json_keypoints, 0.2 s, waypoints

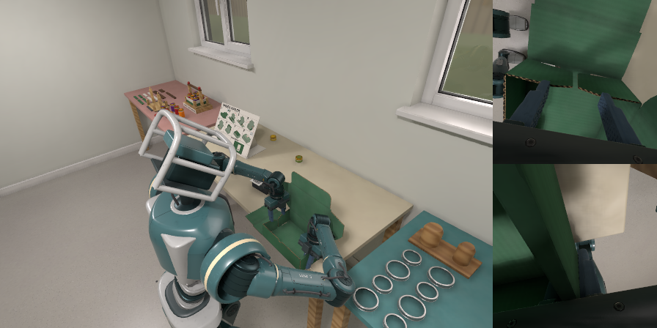R 410 -121 821, -33 -2 -94, 2 -100 2, 10. L 457 122 889, 0 0 -100, 100 0 0, 62. Base. Camera -149 -639 1829, 43 71 -55, 82 -56 -8
{"right": {"points": [449.6, -118.3, 934.2, 410.2, -105.8, 820.5, 410.7, -136.3, 821.1]}, "left": {"points": [457.5, 122.2, 1009.1, 498.3, 122.4, 889.0, 416.2, 122.3, 889.2]}, "base": [0.0, 0.0, 0.000]}

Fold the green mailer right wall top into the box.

{"right": {"points": [452.1, -121.5, 926.7, 404.6, -111.8, 816.5, 404.8, -132.8, 816.5]}, "left": {"points": [438.4, 152.8, 1026.1, 481.3, 139.1, 909.1, 408.4, 140.7, 904.9]}, "base": [0.1, 0.0, 0.000]}
